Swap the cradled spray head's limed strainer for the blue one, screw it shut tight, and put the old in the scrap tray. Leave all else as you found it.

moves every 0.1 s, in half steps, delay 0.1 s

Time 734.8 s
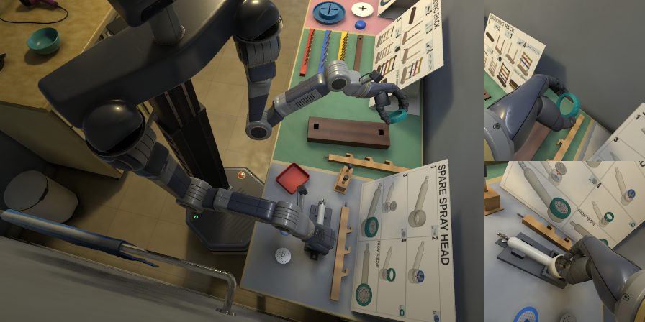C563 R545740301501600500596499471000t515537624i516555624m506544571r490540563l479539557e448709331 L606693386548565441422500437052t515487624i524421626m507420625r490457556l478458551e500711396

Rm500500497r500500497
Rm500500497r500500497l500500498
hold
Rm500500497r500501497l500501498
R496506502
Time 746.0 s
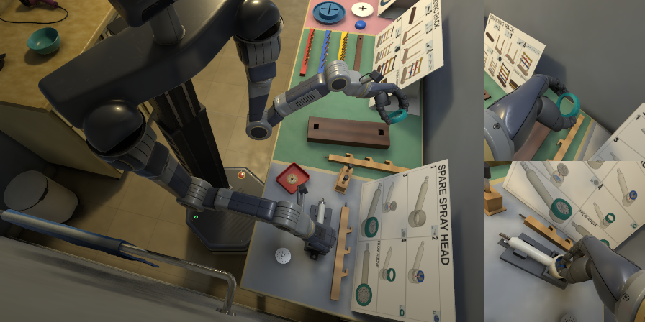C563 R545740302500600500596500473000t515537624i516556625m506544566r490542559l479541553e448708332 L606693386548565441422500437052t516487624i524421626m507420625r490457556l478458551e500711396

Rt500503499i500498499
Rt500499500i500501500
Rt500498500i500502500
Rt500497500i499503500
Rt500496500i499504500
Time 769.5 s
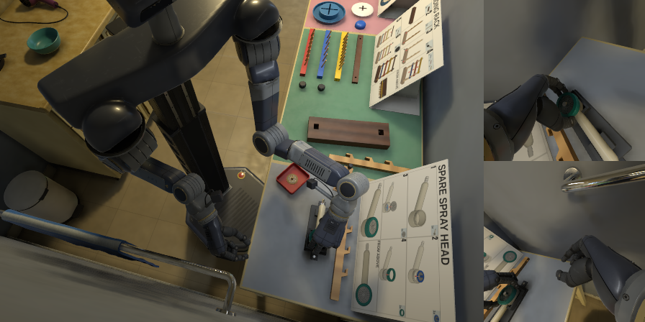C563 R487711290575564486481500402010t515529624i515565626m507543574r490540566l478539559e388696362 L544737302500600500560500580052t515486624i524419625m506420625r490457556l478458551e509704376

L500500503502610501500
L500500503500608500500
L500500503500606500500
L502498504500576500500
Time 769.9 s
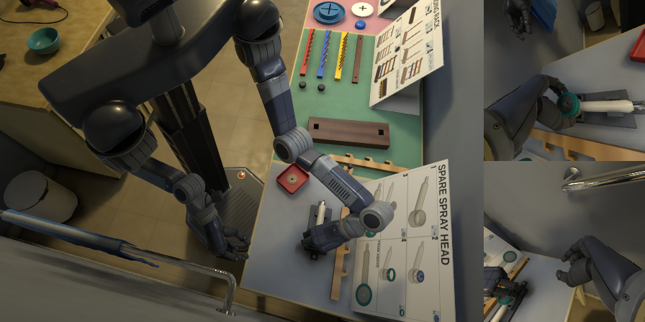C563 R488711290575564486481500402010t515529624i515565626m507543574r490540566l478539559e387696362 L544737302499600500598501520052t515487624i524420625m506420625r490457556l478458551e525691362

L502498504500532500500
hold
hold
hold
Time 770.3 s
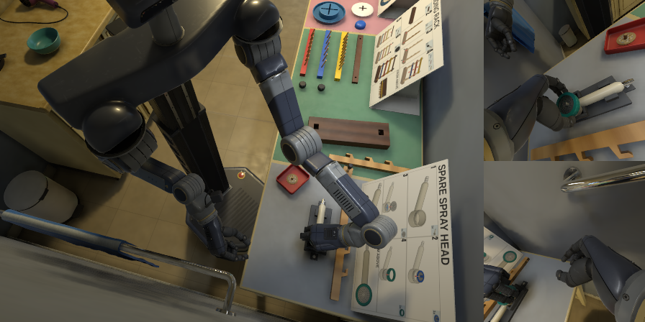C563 R487711290575564486481500402010t515529624i515565626m507543574r490540566l478539559e387696362 L544737302499600500599501485052t515486624i524419625m506420625r490457556l478458551e530683357

hold
hold
L497498500
hold
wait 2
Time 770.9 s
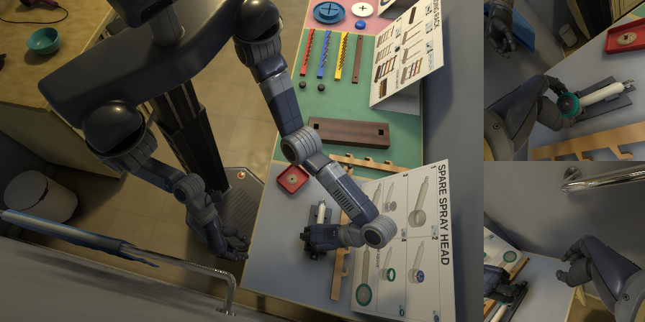C563 R488711290575564486481500402010t515529624i515565626m507543574r490540566l478539559e387696362 L544737302499600500599501486052t515486624i524420625m506420625r490457556l478458551e530683357

L499498502500498500500t500488499i499506500m500506500
L499498502500494500500t500497500i500501500m500501500
L499498502500492500500t500501500i500499500m500499500
L500500503500486500500t500502500i500498500m500498500
L499500502500450500500t500503500i500496500m500497500
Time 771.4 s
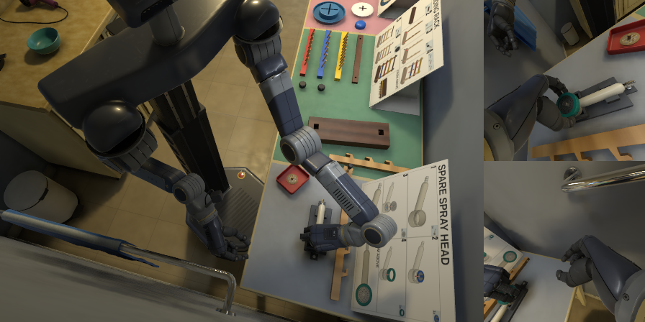C563 R488711290575564486481500402010t515529624i515565626m507543574r490540566l478539559e387696362 L544737302499600500599501489055t514488624i524419626m506418625r490457556l478458551e529684357

L499498502500412500500t501505500i500495500m500495500r500501501l500500501
L497498503500396500500i500497500m500497500r500502504l500502504e435570553
L497498503500392500500t501502500l500501503
L499500504500390500500r500501507l501502505
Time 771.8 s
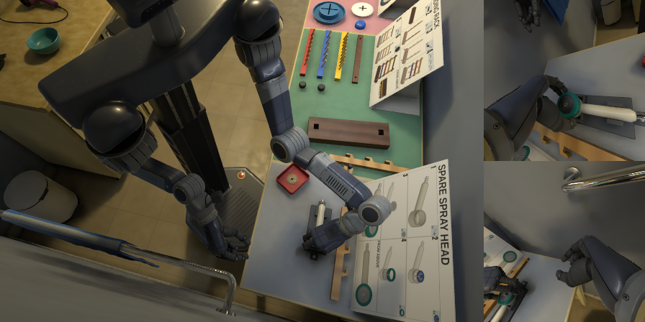C563 R488711290575564486481500402010t515529624i515565626m507543574r490540566l478539559e387696362 L544737302499600500590501544064t515492624i524414626m506414625r490458557l478459552e521695366

L499498502500392500500r500501505l501500503
L499498502500392500500r500500504l500500503
L499498502498392499500r500500502l500500502
L499498502498394499500r500500502e450520557
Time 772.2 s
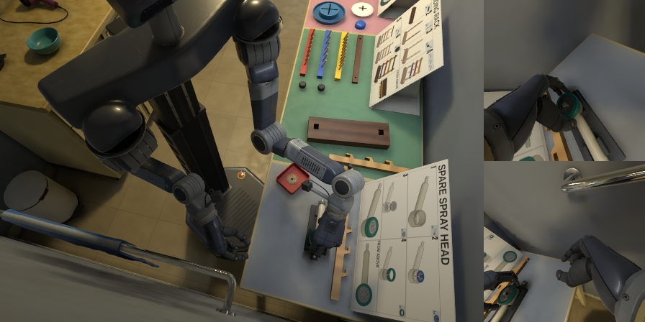C563 R487711290575564486482500402010t515529624i515565626m507543574r490540566l478539559e387696362 L544737302499600501538500592064t515493624i524414626m506414625r490460563l478460556e506706380

L497498500500396500500e446508531
L498498499500396500500l501500501e436496502
L498498499500396500500e430486478
L496500499500396500500
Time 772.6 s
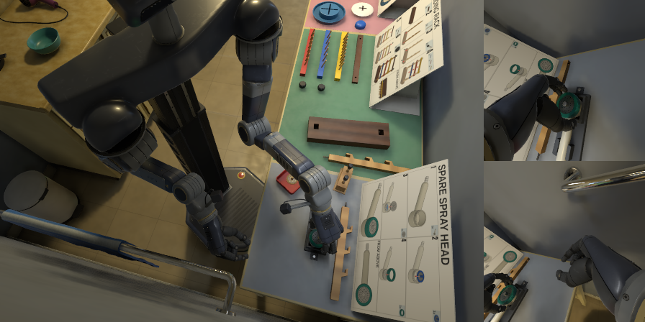C563 R488711290575564486481500402010t515529624i515565626m507543574r490540566l478539559e388696362 L544737302499600500451499587064t515493624i524414626m506414625r490460566l478460558e494709388

L494502501503394500500l500501501
L497500500503390500500e457458426
L497498500503390500500
L496498499503392500500
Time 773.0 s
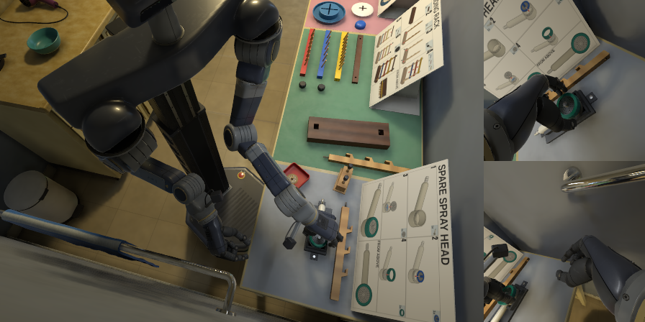C563 R487711290575564486481500402010t515529624i515565626m507543574r490540566l478539559e388696362 L544737302499600499403499524064t515493624i524414626m506414625r490460566l479461559e483703378

L497498500503390500500
L499498502502390501500
L499496502502394501500
L499494502501428498500
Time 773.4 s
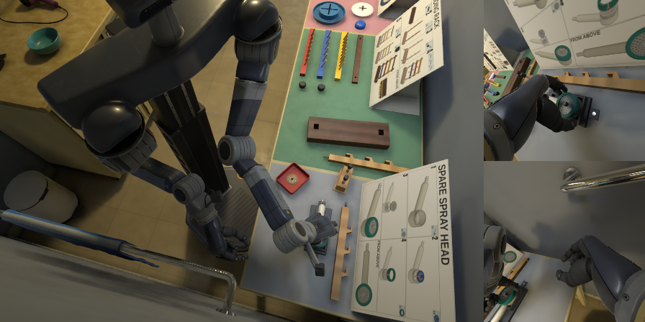C563 R487711289575564486481500402010t515529624i515565626m507543574r490540566l478539559e388696362 L544738302499600500416499445064t515493624i524414626m506414625r490460566l478461560e484688357

L502494501501472498500
hold
hold
L497500503499502502500t500497500i499502500m500503500
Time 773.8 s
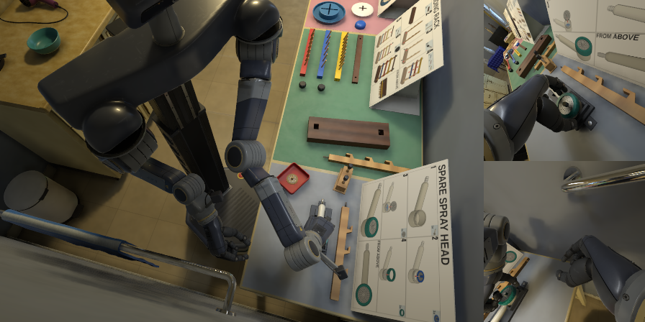C563 R487711290575564486481500402010t515529624i515565626m507543574r490540566l478539559e387696362 L544737302500600501438500421064t515493624i524414626m506414625r490460566l478461560e490681349

L499502504499504502500t500495500i499505500m500505500
L499502504500506500500t500495500m500505500
Lt500495500i500505500m500505500
L499498502500504500500t500501500i500505500m500502500
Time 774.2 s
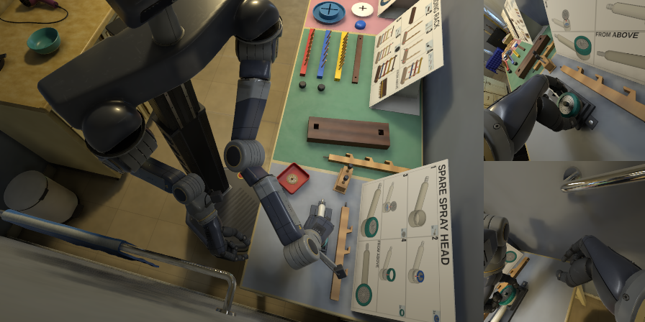C563 R487711290575564486481500402010t515529624i515565626m507543574r490540566l478539559e388696362 L544737302499600500436500423056t515489624i523418626m506418626r490460566l478461560e489682350

L499498502500512500500t500497500i500501500e488504505
L499500502500550500500t500490500i500503500m500504499r500500498l501499498
L499500502500588500500t501483498i500506499m500507498r500500497
L497500503498606499500t501482498i499508499m500509498l501499497
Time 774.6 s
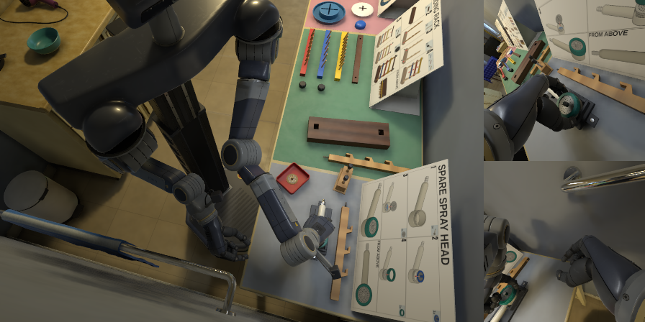C563 R488711290575564486481500402010t515529624i515565626m507543574r490540566l478539559e388696362 L544737302499600501424500435054t515488624i524419626m506419626r490460565l479461559e485685354

L499500504498610499500t501482497i499510499m500510498r500500497e482568597
L500498503500610500500m500511498r500500497l500500498
L499500502500608500500l500500498
L499500502500606500500t500483498r500500497l500500498
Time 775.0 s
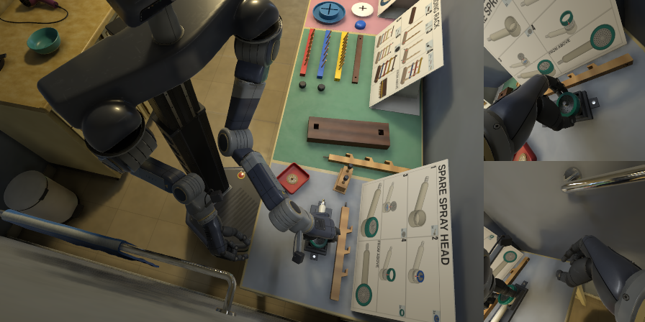C563 R487710290575564486482500402010t515529624i515565626m507543574r490540566l478539559e388696362 L544737302499600500401499511052t516486624i524419625m506419625r490460562l479460556e481700374

L499498502500604500500
L499498502498604499500r500499497l500499498e548524539
L499498502497604500500e561518527
L497500503499604502500e569510508
